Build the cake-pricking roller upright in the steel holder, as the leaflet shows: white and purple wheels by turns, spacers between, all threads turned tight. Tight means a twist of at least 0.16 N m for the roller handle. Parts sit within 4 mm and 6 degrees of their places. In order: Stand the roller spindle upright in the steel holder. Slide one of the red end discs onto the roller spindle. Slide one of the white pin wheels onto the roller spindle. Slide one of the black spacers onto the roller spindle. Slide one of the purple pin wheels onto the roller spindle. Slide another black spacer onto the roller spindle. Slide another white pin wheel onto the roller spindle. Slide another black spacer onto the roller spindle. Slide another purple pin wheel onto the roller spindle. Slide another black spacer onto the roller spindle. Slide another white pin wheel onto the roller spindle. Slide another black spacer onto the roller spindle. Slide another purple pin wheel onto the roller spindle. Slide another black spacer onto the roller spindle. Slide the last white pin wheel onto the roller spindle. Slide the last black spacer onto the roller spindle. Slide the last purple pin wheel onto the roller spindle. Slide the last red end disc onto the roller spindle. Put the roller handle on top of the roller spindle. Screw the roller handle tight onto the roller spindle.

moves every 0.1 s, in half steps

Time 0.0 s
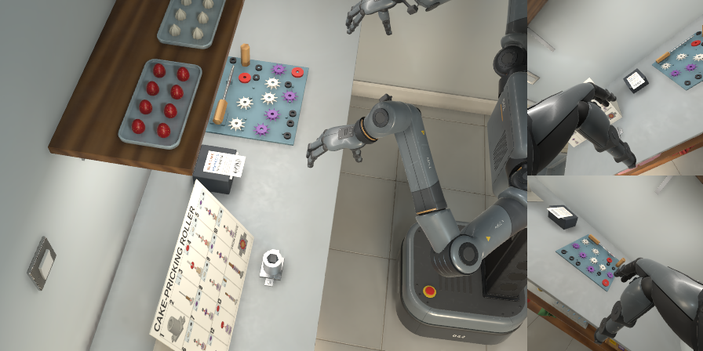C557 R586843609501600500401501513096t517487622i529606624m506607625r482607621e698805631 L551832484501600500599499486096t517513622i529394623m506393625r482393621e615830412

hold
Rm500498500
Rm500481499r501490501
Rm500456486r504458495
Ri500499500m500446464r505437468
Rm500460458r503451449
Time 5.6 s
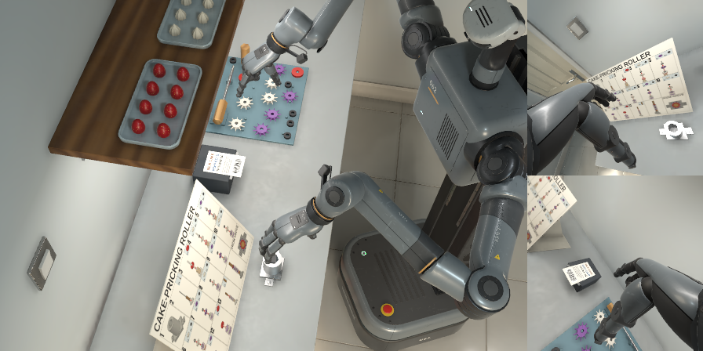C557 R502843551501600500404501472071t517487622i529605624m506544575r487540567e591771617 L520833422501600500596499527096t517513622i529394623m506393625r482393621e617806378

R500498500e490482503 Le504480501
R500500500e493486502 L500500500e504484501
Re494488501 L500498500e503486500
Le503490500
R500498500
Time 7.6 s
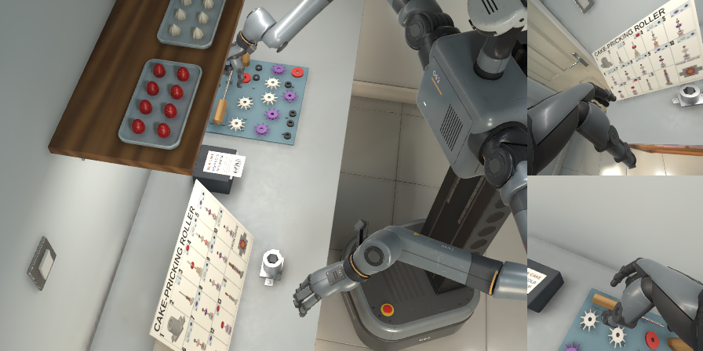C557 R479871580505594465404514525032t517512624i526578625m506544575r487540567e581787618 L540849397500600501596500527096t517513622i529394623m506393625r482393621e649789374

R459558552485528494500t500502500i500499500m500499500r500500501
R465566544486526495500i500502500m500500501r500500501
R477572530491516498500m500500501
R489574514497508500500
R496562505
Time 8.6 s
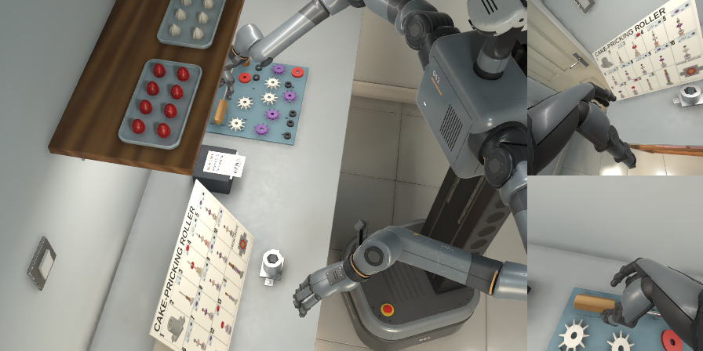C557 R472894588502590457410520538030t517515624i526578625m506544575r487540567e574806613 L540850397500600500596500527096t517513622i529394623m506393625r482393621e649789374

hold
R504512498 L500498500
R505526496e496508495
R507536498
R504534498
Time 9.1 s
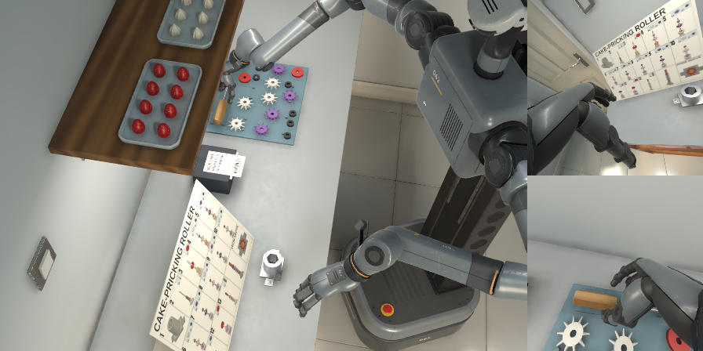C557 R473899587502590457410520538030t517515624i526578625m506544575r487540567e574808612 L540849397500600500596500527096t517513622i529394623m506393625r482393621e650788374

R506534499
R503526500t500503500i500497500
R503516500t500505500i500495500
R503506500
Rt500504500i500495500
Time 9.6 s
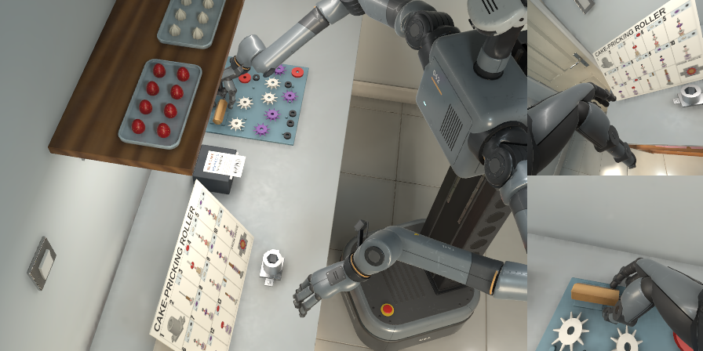C557 R474904587502590457410520538023t517519624i526574625m506544575r487540567e573811611 L540849397500600500596500527096t517513622i529394623m506393625r482393621e650788374

R500500500t500504500i500495500
Ri500495500
Rt500504500i500495500
Rt500504500i500495500
Rt500504500i500498500
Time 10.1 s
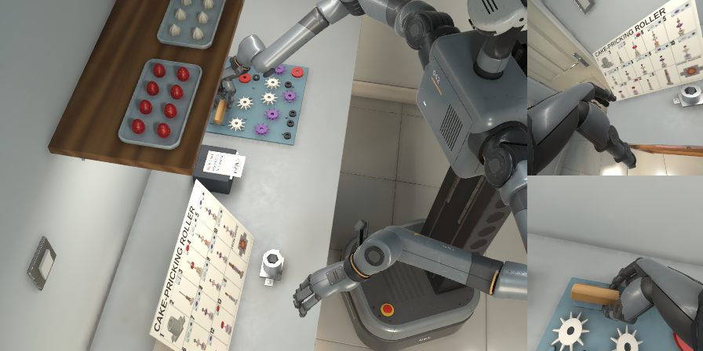C557 R474904587502590457410520538016t517523624i525567625m506544575r487540567e573811611 L540849397500600500596500527096t517513622i529394623m506393625r482393621e650788374

Rt500504499i500496499m500500499r500500499
Rt500512497i499488496m500500497r500500497
Rt501519495i498481493
Rt502520494i498481493m500500497r500500497
R500498500t504520494i499481493m500500497r500500497
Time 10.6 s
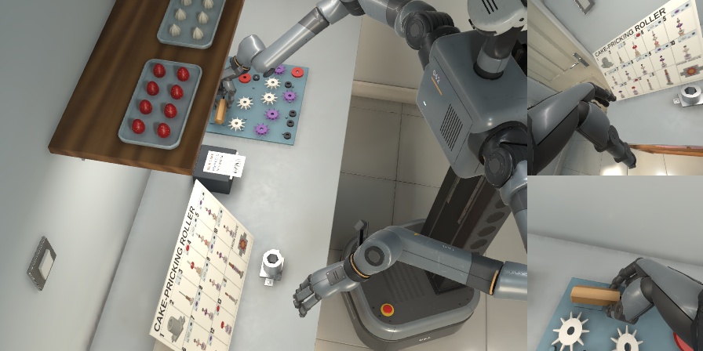C557 R474904587502590457410520538012t515526623i525565624m506544572r487540564e573811611 L540849397500600500596500527096t517513622i529394623m506393625r482393621e650788374

R500488500i499482494m500500497r500500497
R500472500m500500497r500500497
R500450500m500500497r500500497
R503432500
R504420495500498500500t506519495m500500497r500501497
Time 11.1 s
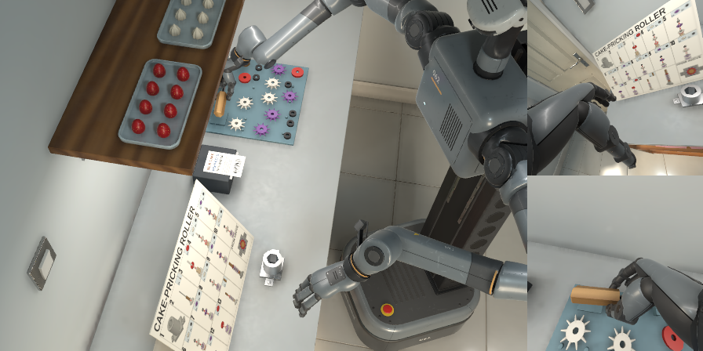C557 R474893587502590457410520538012t515526623i525565624m506544567r487540559e575805614 L540849397500600500596500527096t517513622i529394623m506393625r482393621e650788374

R504414488502496504500
R509426464508488509500m500500497
R518440439515480516500m500501498r500501499
R526462415520474523500 L500500500
R531478398522470527500
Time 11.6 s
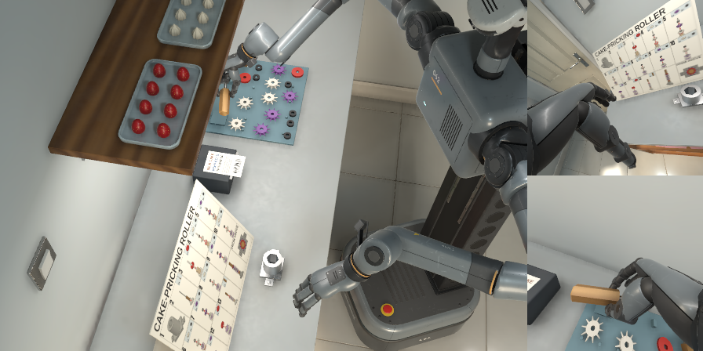C557 R478877572495595469403503524013t516526623i525565624m506545564r487542557e580796618 L540849397500600500596500527096t517513622i529394623m506393625r482393621e649788374

R531486391523468530500
R531486391524466531500e504534498
R533486392524466531500
R533486392524466531500
R532486394526466529500
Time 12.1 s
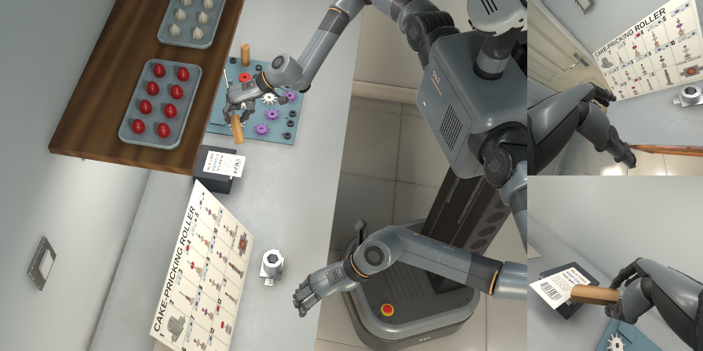C557 R486874544475596486404473490013t516525623i525565624m506545564r487542557e581806617 L540849397500600500596500527096t517513622i529394623m506393625r482393621e649788374

R532488394526466529500
R532488394523466530500t505521494r500501500
R533490395524466528500e478544469
R533488395526466529500e472538464
R533488395524468531500e470538460
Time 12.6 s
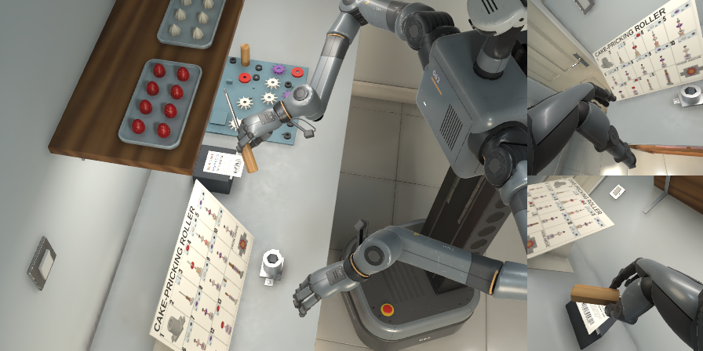C557 R494870515451587497423456454013t516525623i525565624m506545564r486543557e576820609 L540849397500600500596500527096t517513622i529394623m506393625r482393621e649788374

R532490397524468528500
R533490395524466528500
R533490395524466528500
R532490397524466528500e463522445
R531488398524466528500e460514443
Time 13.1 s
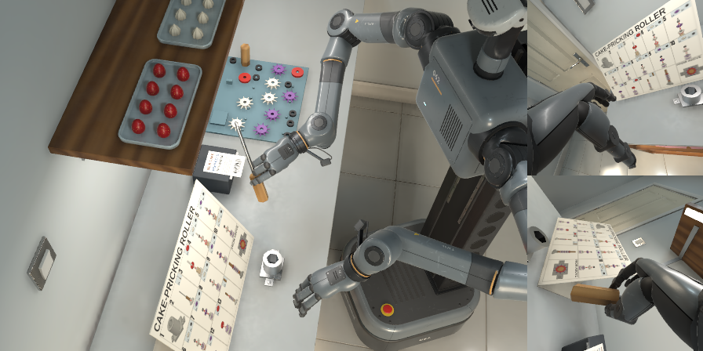C557 R502867487430571497456453423013t516525623i525565624m506545564r486543557e567829595 L540849397500600500596500527096t517513622i529394623m506393625r482393621e649788374

R531488398526466529500e461512441
R532490397526466529500e462510437
R532490397524466528500e462504434
R531490398524468528500e463498432
R529490404522468527500e466494432
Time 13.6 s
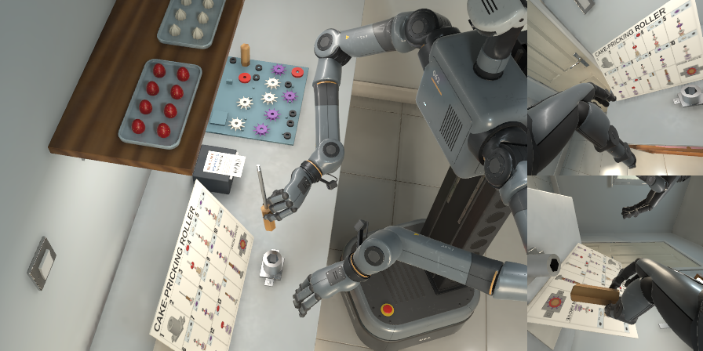C557 R510864459415551487494467406013t516525623i525565624m506545564r486543557e556831578 L540849397500600500596500527096t517513622i529394623m506393625r482393621e649788374

R526492415520472523500t506521494e470490440
R521500431516478519500e478492449
R515518456510484513500
R508534476507490508500
R504540491
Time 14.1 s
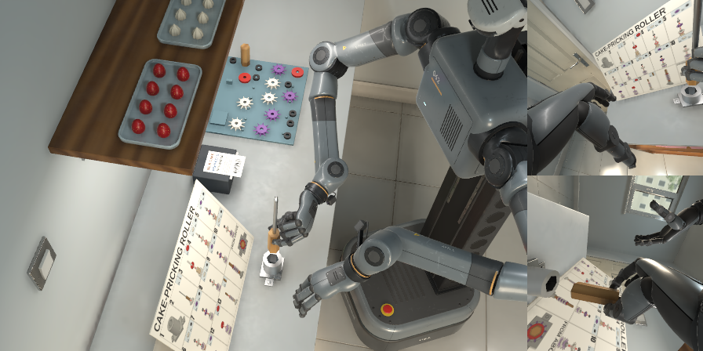C557 R514868444411541479513479403013t518525624i525565624m506545564r486543557e552831565 L540849397500600500596500527096t517513622i529394623m506393625r482393621e649788374

R501538498
R502524501
hold
hold
hold
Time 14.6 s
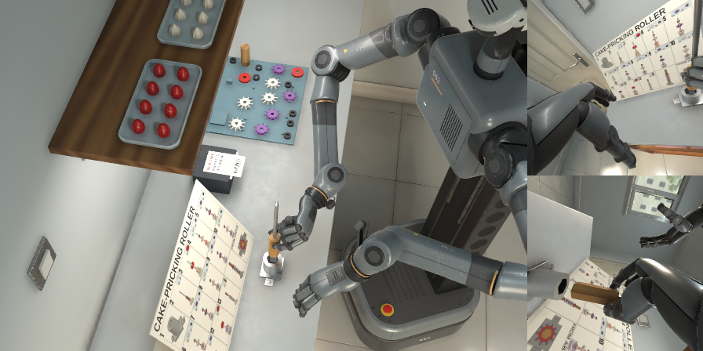C557 R515872444411541479513478403013t518525624i525565624m506545564r486543557e554833564 L540849397500600500596500527096t517513622i529394623m506393625r482393621e649788374

hold
R498508496503506500500
R499516492503514500500
R501518488504514501500
R502518491504512501500t503521494
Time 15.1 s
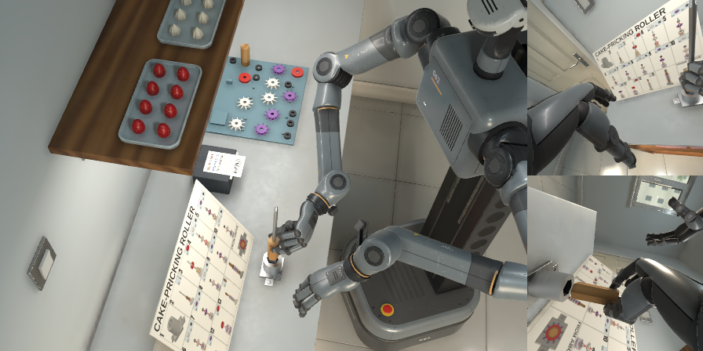C557 R514875443410541487505481402013t518525624i525565624m506545564r486543557e555836560 L540849397500600500596500527096t517513622i529394623m506393625r482393621e649788374

R501518496502508501500
R502518501
R500516503
R500518500
R501524498e502504491
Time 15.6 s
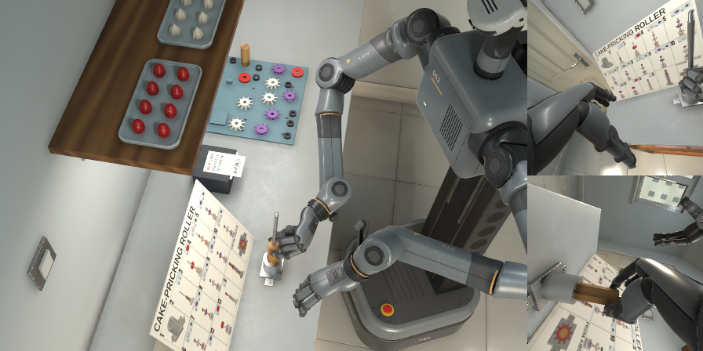C557 R514881443409541489503481402013t518525623i525565624m506545564r486543557e557838557 L540849397500600500596500527096t517513622i529394623m506393625r482393621e649788374

R500532500e503504492
R499538502e507508490
R502540501
R502532501
R499522502
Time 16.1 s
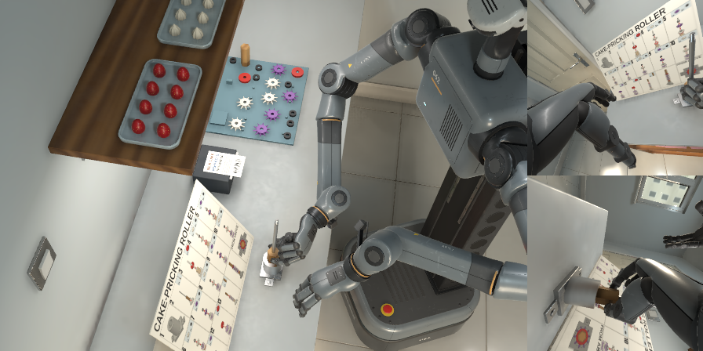C557 R514890443409541489503481402013t518525623i525565624m506545564r486543557e559841555 L540849397500600500596500527096t517513622i529394623m506393625r482393621e649788374

hold
R502502501
R502502501
hold
Rt503519495i499484495
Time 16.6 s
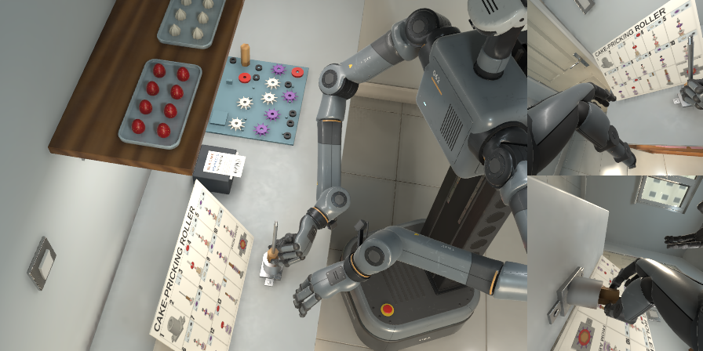C557 R514890443409541489503481402013t517526623i525565624m506545564r486543557e559841554 L540849397500600500596500527096t517513622i529394623m506393625r482393621e649788374

Rt503514497i499490498
Rt501498502i500507503m500499503r500499501
Rt501480502i503526502m500500506r500498504
Rt499464499i503532500m500500506r500500506
Rt500469497i503530496m500500506r500500507
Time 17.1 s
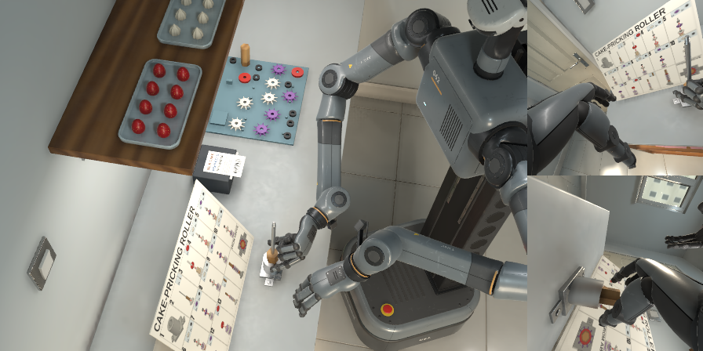C557 R514891443409541490503481402053t517500625i528595627m506544570r487542562e559841554 L540849397500600500596500527096t517513622i529394623m506393625r482393621e649788374

Rt500481496m500500505r500499505
Rt500492498m500500504r500498504
hold
hold
Rt500499500
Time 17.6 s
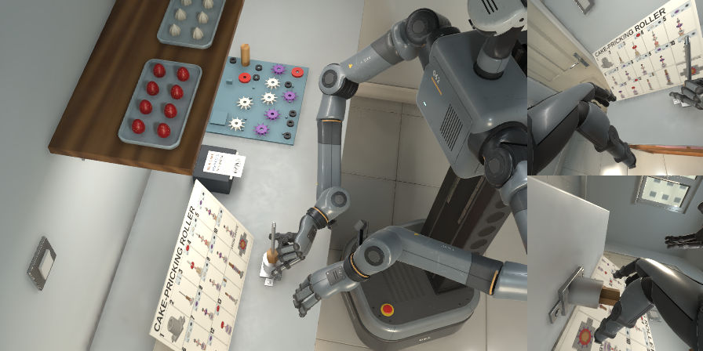C557 R514891443409541489503481402069t517487622i529602625m506544575r487540567e559841554 L540849397500600500596500527096t517513622i529394623m506393625r482393621e649788374

hold
hold
R516488502t500502501i500501500
R534476505t500508502i500495500
R551462508t500513501i499490500
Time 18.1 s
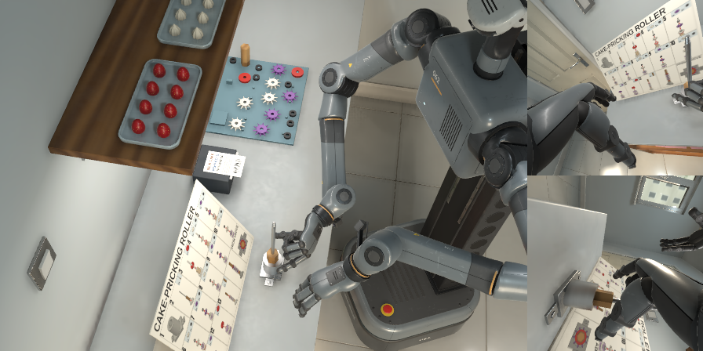C557 R519887443410541489503481402062t517492623i528598625m506544575r487540567e560841556 L540849397500600500596500527096t517513622i529394623m506393625r482393621e649788374

R560458517498504499500t500511501i499489499e505504524
R546466542491514496500t500510498i499489493
R521480568482524494500t500510492i499488486
R496494589476530492500t500513485i499490486
R482502601473534490500t500512494i500496501m500500499r500500499e531508563
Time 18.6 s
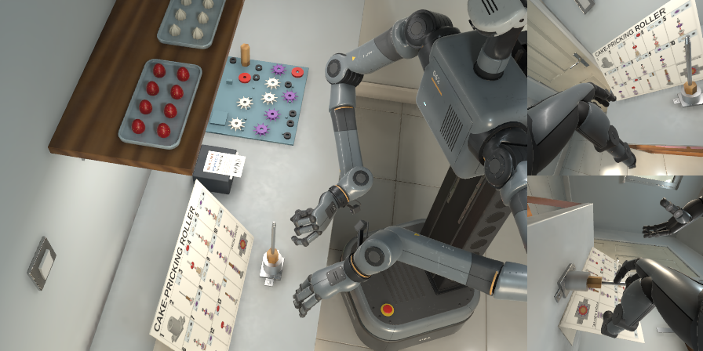C557 R526881460411546500484468407032t517513613i527578611m506544575r487540567e565844568 L540849397500600500596500527096t517513622i529394623m506393625r482393621e650788374

R477506605473536490500t500498499i500500498m500499500r500501500e531504563
R477508605473536490500t500500495i500499496r500500501e533502560
R477508605472538491500t500504499i499494497m500500499r500500499e535500556
R478506603472538491500t500499499i500500498m500500501r500499500e535496554
R478506603473536490500t500501500i500499499m500500501r500500499e535494554
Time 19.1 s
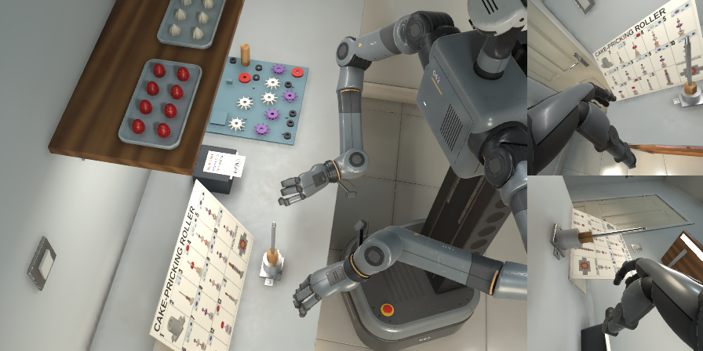C557 R520883489419557515451449429029t517515612i527576610m506544575r487540566e574844584 L540849397500600500596500527096t517513622i529394623m506393625r482393621e649788374

R477506605473536490500t501508498i500493497m500500498r500500498e535490554
R477504605473536490500t500500496i500502499m500501500r500500501e535488551
R475504606471536488500m500500501e533484550
R477506605471536488500e533482547
R477506605473536490500e531478543
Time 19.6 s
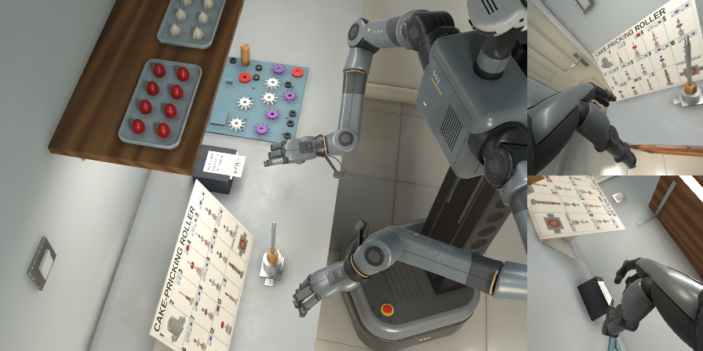C557 R514885517433571522426442465029t517515608i527578608m506544575r487540567e583840599 L540849397500600500596500527096t517513622i529394623m506393625r482393621e649788374

R477504605473536490500e530476540
R475504606473536490500e529472539
R477504605473536490500e527470538
R478504606473536490500e525468536
R477504605473536490500e524468535
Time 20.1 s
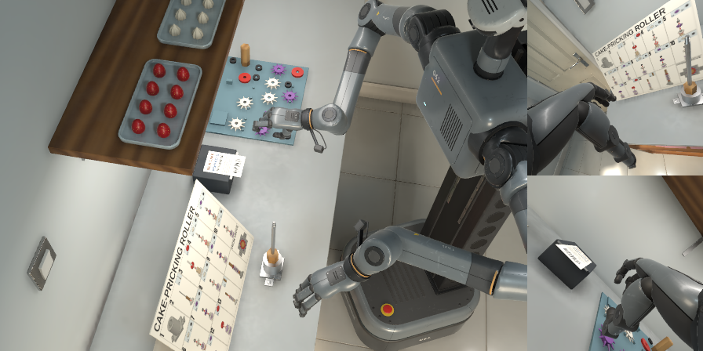C557 R508887546449584522416447507030t517515608i527578608m506544575r487540567e590831610 L540850397500600500596500527096t517513622i529394623m506393625r482393621e649788374

R475506606474536488500e522464531
R477506608474536488500e520462530
R478504606473536490500e520462527
R477504605473536490500e516462525
R475504606471536488500e513460522
